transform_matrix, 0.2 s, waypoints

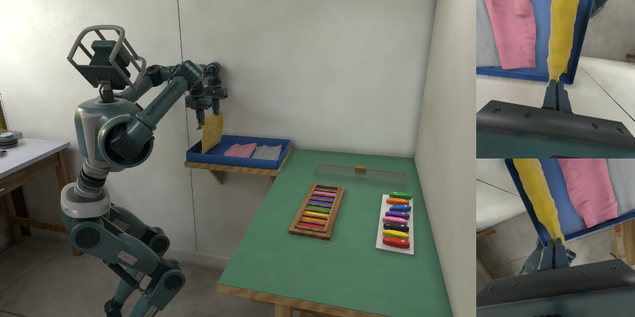R 415 109 179, 10 11 -99, 66 -75 -2, 2. L 533 245 177, 0 0 -100, -69 73 0, 2. Base. Camera -84 -1529 658, 35 86 -36, 92 -39 -3
right matrix: 0.745 0.659 0.101 0.415 0.650 -0.752 0.110 0.109 0.148 -0.016 -0.989 0.179; gripper: 0.002
left matrix: -0.727 -0.687 -0.001 0.533 -0.687 0.727 0.001 0.245 0.000 0.001 -1.000 0.177; gripper: 0.002
base: 0.000 0.000 0.000

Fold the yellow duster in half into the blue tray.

right matrix: 0.745 0.659 0.101 0.422 0.650 -0.752 0.109 0.103 0.148 -0.016 -0.989 0.170; gripper: 0.000
left matrix: -0.727 -0.687 0.000 0.540 -0.687 0.727 0.001 0.238 -0.001 0.000 -1.000 0.168; gripper: 0.005
